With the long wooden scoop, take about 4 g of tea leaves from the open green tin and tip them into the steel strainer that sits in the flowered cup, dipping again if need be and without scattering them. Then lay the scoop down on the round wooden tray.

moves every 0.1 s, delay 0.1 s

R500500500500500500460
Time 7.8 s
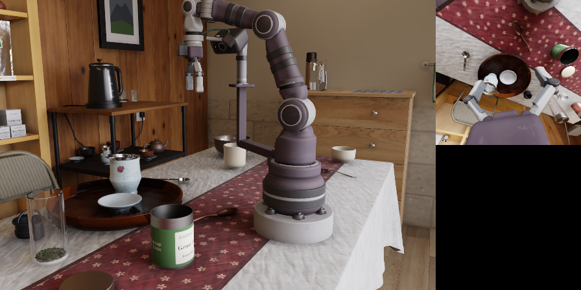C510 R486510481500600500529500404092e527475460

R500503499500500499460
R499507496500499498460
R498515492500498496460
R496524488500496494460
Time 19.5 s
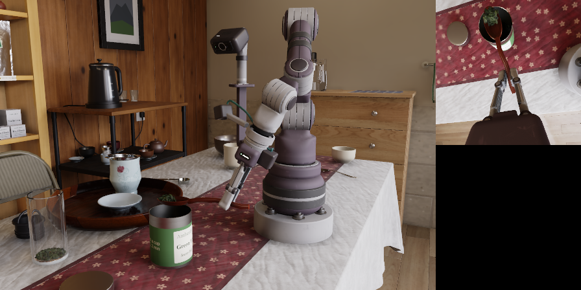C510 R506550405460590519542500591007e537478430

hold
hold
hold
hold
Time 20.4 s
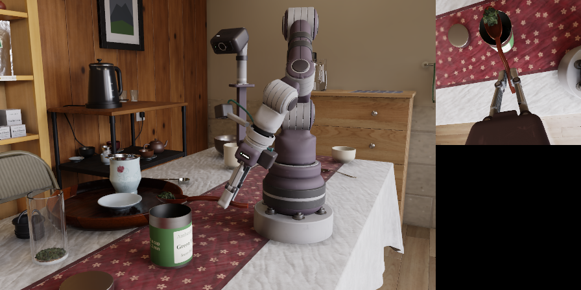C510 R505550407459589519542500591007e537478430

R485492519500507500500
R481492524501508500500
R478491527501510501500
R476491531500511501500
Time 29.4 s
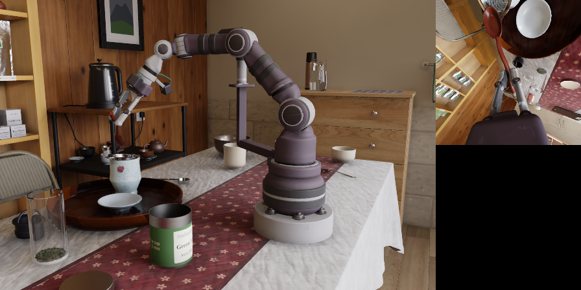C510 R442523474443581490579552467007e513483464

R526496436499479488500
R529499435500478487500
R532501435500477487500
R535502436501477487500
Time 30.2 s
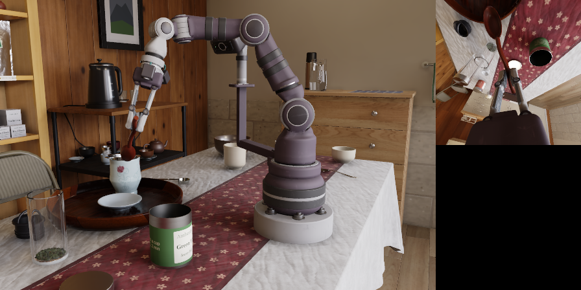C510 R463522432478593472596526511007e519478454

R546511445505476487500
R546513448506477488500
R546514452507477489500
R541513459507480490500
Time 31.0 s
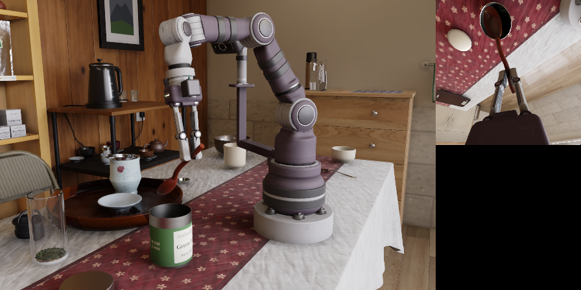C510 R491529402513598484582498558007e518479441

hold
hold
hold
hold
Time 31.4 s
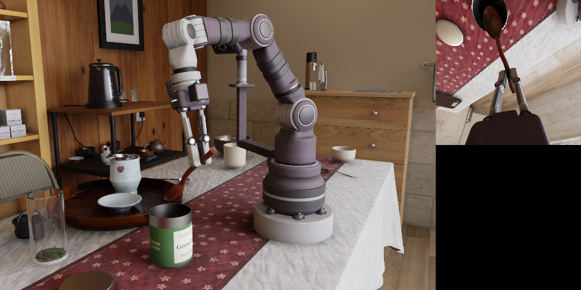C510 R494530399516598487579495561007e518480440

R499501501497500498500
R497503503495500496500
R495507506490500493500
R493510508487501490500
R492512511483501488500
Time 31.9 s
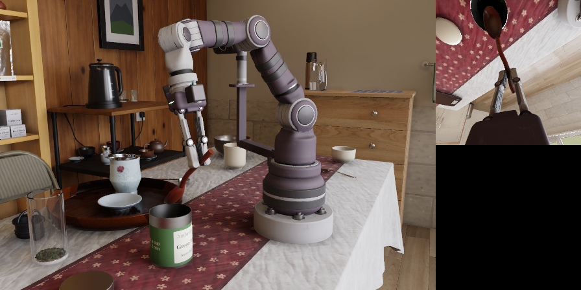C510 R493531400520596482579495561007e516481442

R490513513482501487500
R489515514481501486500
R488517515481501486500
R489518514483501488500
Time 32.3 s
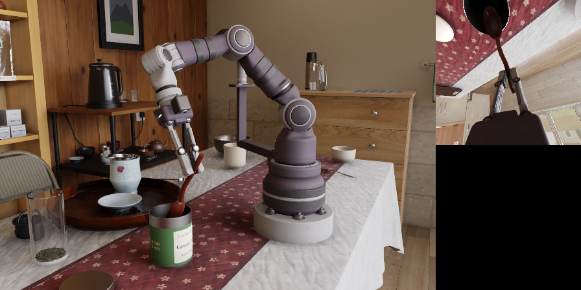C510 R489536404534586463579495561007e508485449

R490519513487501490500
R493518509492500493500
R496516505497500497500
R499513501502500502500
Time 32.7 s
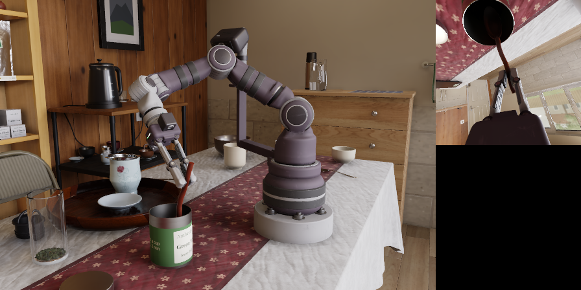C510 R486542408545574449579495562007e501495456

R501511499507500505500
R502509497510500508500
R502508497512500510500
R502507497512500511500
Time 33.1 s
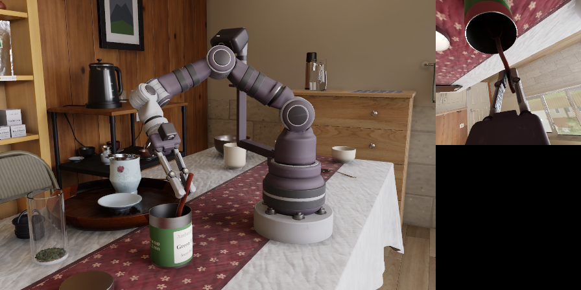C510 R486546408542578453579495561007e502493453

R502507498512500510500
R501506498511500510500
R502504498511500509500
R503501496510500509500
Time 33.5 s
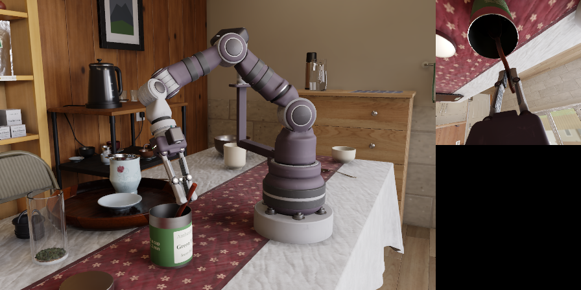C510 R487549408532588464579496561007e507487446

R504498495510500508500
R506496494509499508500
R508495493509497508500
R510496492510495509500
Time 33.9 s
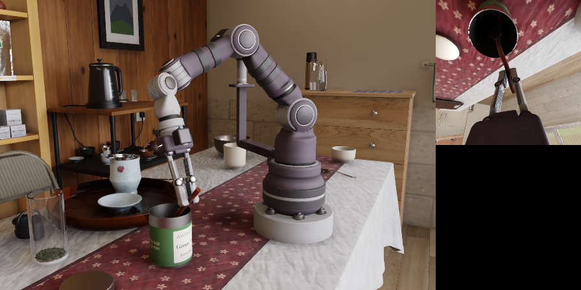C510 R488549406523594475579497561007e512484442

R512497492512493511500
R515498492513491513500
R516499493514490514500
R516500496514489515500
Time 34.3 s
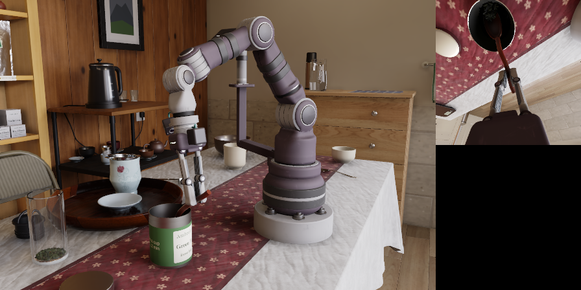C510 R492548403512599489575499566007e519481437

R516500498513488515500
R516501501512486515500
R516502502511486515500
R515503504511486516500
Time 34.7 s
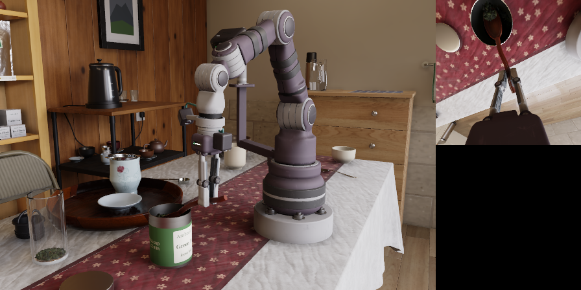C510 R497548402494600504565500576007e528479433

R514503506510486516500
R513504507509486516500
R511504507509487515500e511499499
R508503506507490513500e506500498
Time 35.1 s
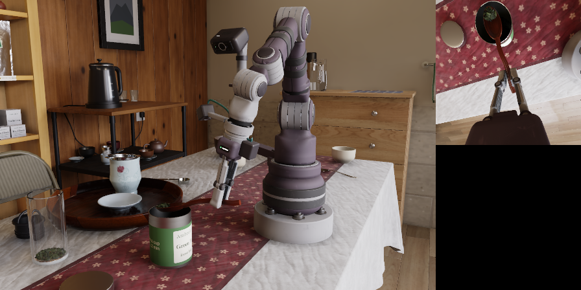C510 R502549404474596513551502586007e535477432

R505502504505493510500e503500498
R503501503
hold
hold
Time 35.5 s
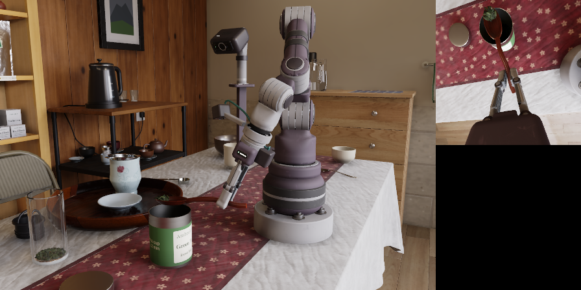C510 R505550406460590516542503591007e536477431

hold
hold
hold
R499499501
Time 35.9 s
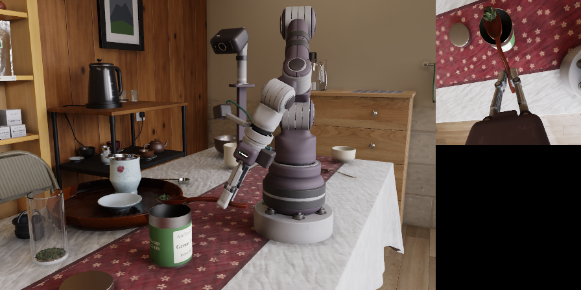C510 R505550406460590516542502591007e536477431

R497499503500501500500
R495497507500502501500
R492496510500504501500
R489494515500505501500
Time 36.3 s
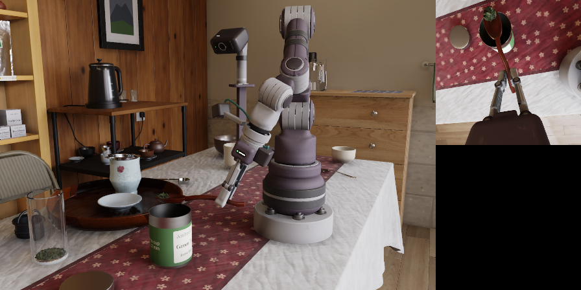C510 R504549408460590517543503590007e536477432

R486493519500507501500
R482492524499508501500
R479492527500509501500
R476491531500510501500
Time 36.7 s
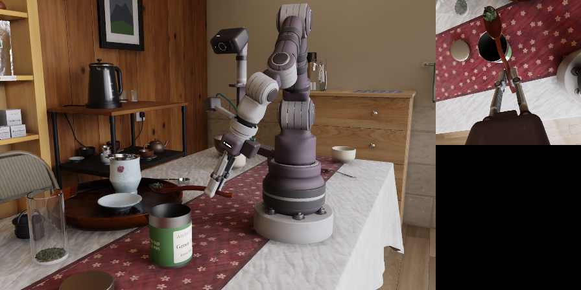C510 R498547414461590519551504586007e536476435

R474491533500511501500
R472492536500512501500
R470494537500513500500
R469495538500513500500
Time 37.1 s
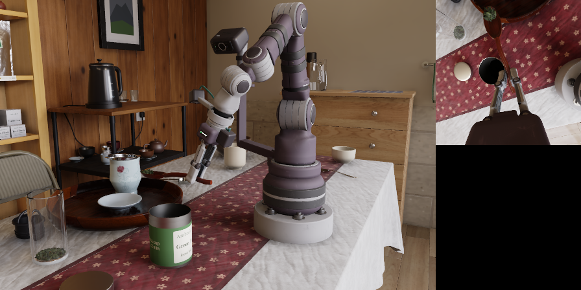C510 R489544425463590524561504579007e534474440

R468497539501513500500
R468498540501513501500
R468499541501513501500
R467499541500513501500
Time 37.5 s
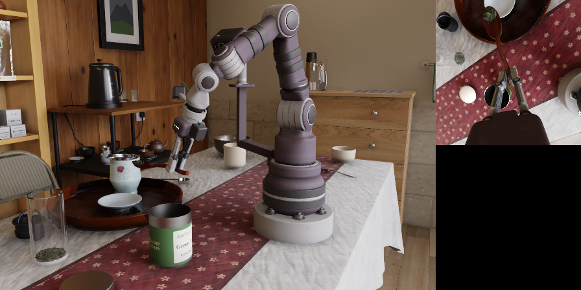C510 R478543438467590530573504568007e530475440

R466500541500512501500
R466500541500512501500
R466500541501512500500
R467500541500512501500
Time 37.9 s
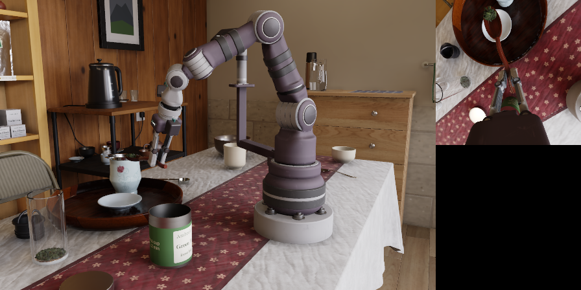C510 R467543452472590534582504557007e523478440

R468500539500512501500
R470500537500511502500
R472500534500510502500
R474500531499509503500
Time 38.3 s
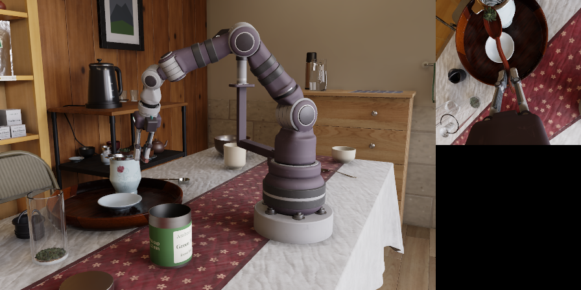C510 R456543465476590537589505545007e513483442

R477500527499508504500
R481501523498507504500
R485501518499506503500
R488500514499504502500
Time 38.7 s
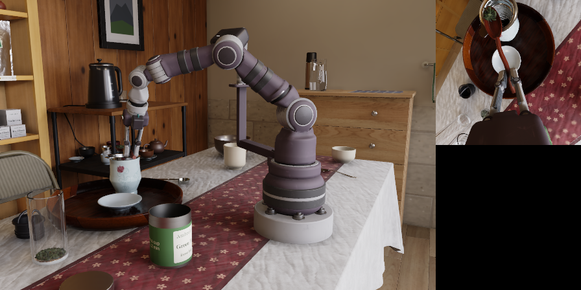C510 R448543474476589538593509536007e505489446

R492500509499503502500
R495500505
hold
hold
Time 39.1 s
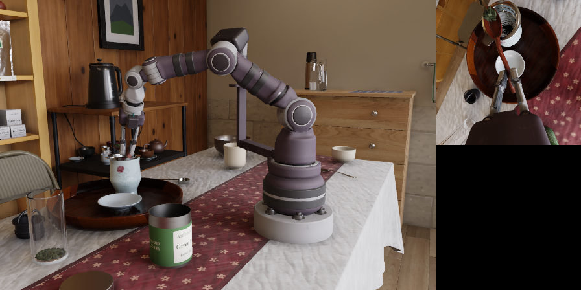C510 R446543477476589538594511533007e503492449

hold
hold
R500500500499500502500
R499499500497501506500
R498499500494503511500
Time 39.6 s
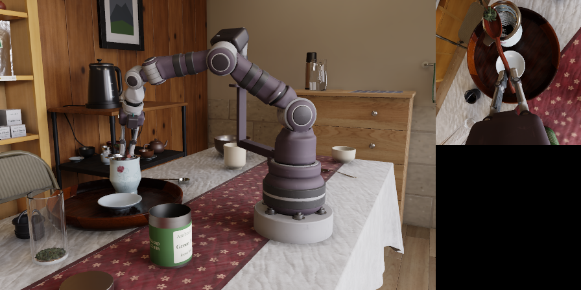C510 R445543477475589538594512533007e503492449

R498498500490505517500
R498498500487506522500
R497497501485507526500
R497495501483509527500
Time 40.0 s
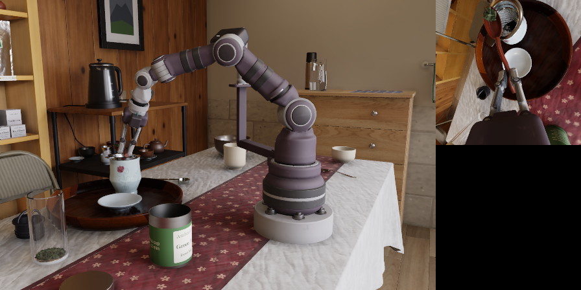C510 R445543477462587530591531526007e507487451

R497493501482510527500
R497491502480511526500
R496489503479511525500
R496487505478512524500
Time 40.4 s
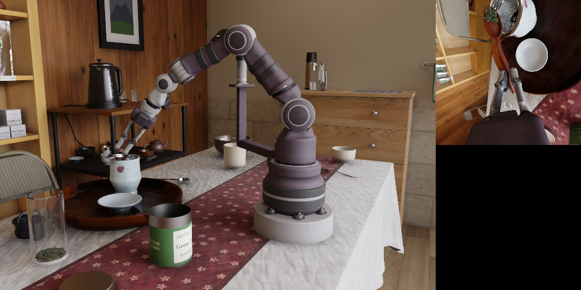C510 R444541478439577518579561507007e512482456

R497486506478513523500
R497486508478514522500
R497486509478514521500
R497486510478515520500
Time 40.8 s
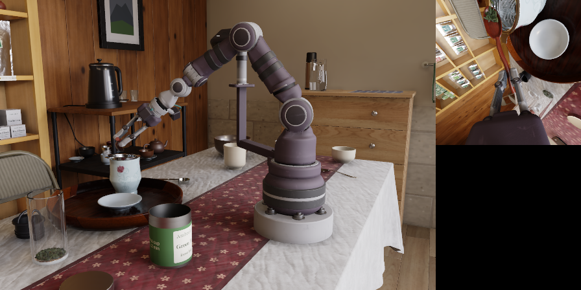C510 R443536480422561510558578478007e515480460

R497487510478517520500
R498487511478518519500
R498488511478519519500
R499489512479520519500
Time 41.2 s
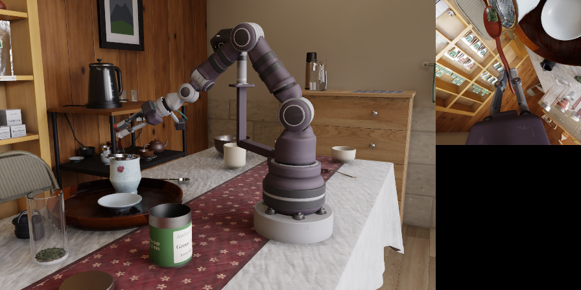C510 R441532483411545513532579448007e516480462

R499490512481521519500
R499491511482523518500
R499492510484524518500
R500494509485524518500
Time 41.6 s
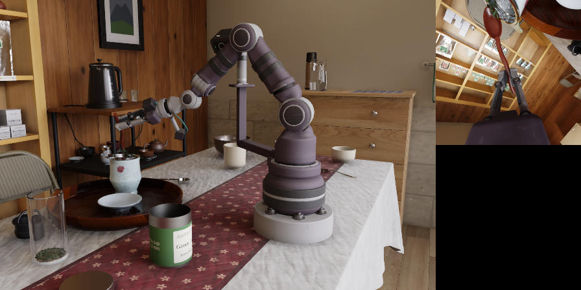C510 R441528487408530526500567426007e515481461

R500494508487523517500
R501494506489520515500
R501495505492516512500e489508496
R501497504495511508500
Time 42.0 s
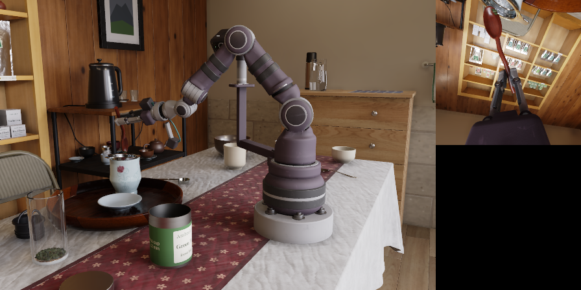C510 R441527490413518546468551420007e511483458

R501498503497507505500
hold
hold
hold
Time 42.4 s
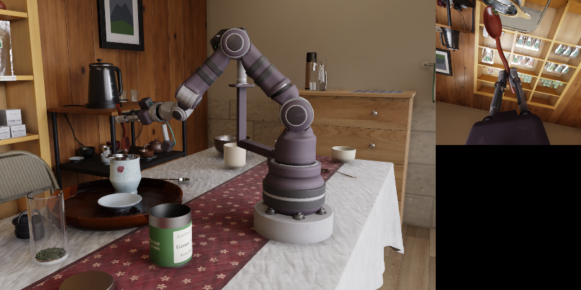C510 R441526491417514554456544422007e509484458

hold
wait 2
R500501499501496497500
R499501498503491493500
R499502495505482486500
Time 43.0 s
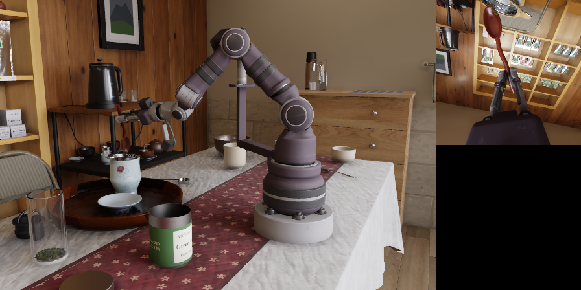C510 R441526491416516553459546421007e510484458

R498502493507475481500
R498502491509469477500
R497501490510465475500
R497501490511463473500
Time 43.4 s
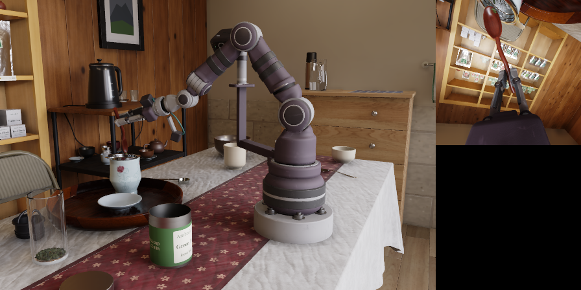C510 R440527489410532530493558419007e515480461

R498502491512463472500
R498504492512464470500
R499505492512466469500
R499505493511470470500
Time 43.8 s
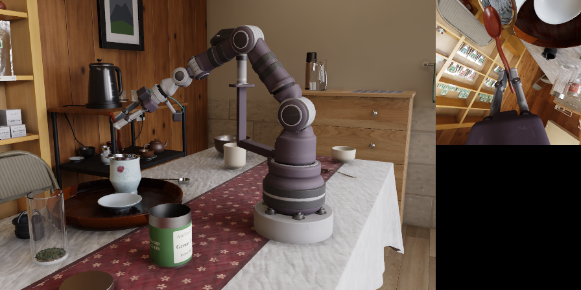C510 R439528486419559500545561435007e516481466

R500506494511473472500
R500505496509478477500
R500503498507483483500e480535517
R501501500504490489500
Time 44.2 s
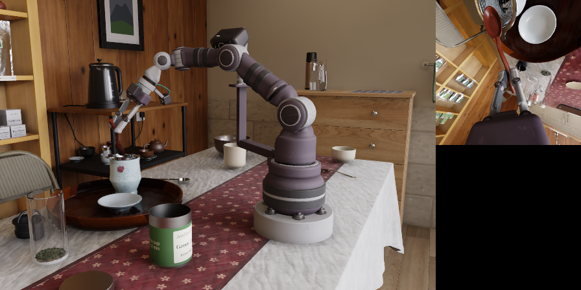C510 R439530484444582487579548462007e509491472

hold
hold
hold
hold
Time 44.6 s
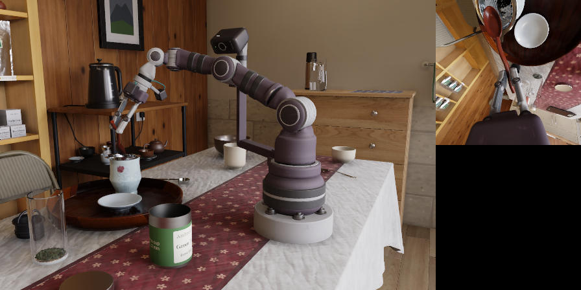C510 R439530484450586485584543468007e505497475

R501496500
R503491499501500500500
R508484497502499498500
R513479495505497496500
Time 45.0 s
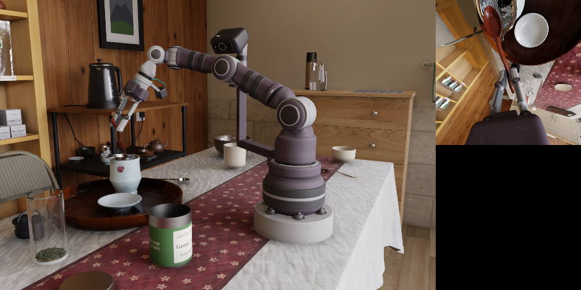C510 R440528484450586486584543468007e506497475

R521475492510495491500
R527477491515492487500
R531487490521489482500
R531499491525488480500
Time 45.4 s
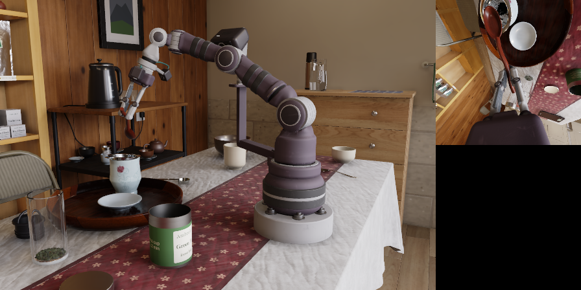C510 R447520481460592494590538479007e507492472

R526513493525489481500e499488471
R521522496522490484500
R517528497518492487500
R515531497515493489500
